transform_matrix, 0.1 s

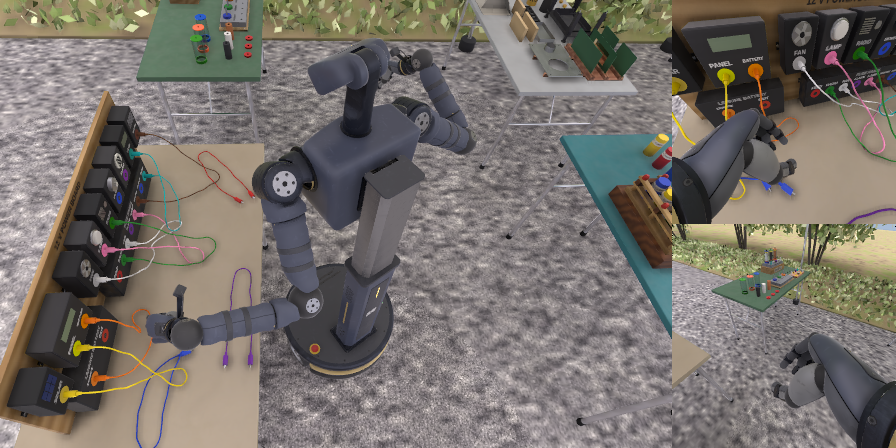R 407 -397 1117, 18 50 -85, 94 -34 0, 13, tips 15 27 124, 16 67 126, 6 43 74, -10 40 66, -22 39 60. L 67 600 953, 44 -33 -83, -51 -86 6, 14, tips 15 -26 124, 15 -67 125, 6 -43 74, -10 -40 66, -21 -39 60. Base. Camera -515 529 2057, 43 -37 -82, -59 -80 6
right matrix: 0.290 0.939 0.185 0.407 0.797 -0.344 0.496 -0.397 0.530 0.003 -0.848 1.117; gripper: 0.013; thumb: 0.015 0.027 0.124; index: 0.016 0.067 0.126; middle: 0.006 0.043 0.074; ring: -0.010 0.040 0.066; little: -0.022 0.039 0.060
left matrix: 0.734 -0.514 0.444 0.067 -0.402 -0.856 -0.326 0.600 0.548 0.060 -0.835 0.953; gripper: 0.014; thumb: 0.015 -0.026 0.124; index: 0.015 -0.067 0.125; middle: 0.006 -0.043 0.074; ring: -0.010 -0.040 0.066; little: -0.021 -0.039 0.060
base: 0.000 0.000 0.000

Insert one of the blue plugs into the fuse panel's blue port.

right index: 0.016 0.067 0.125; little: -0.021 0.039 0.060
left matrix: 0.594 -0.696 0.403 0.043 -0.540 -0.716 -0.442 0.610 0.596 0.045 -0.801 0.924
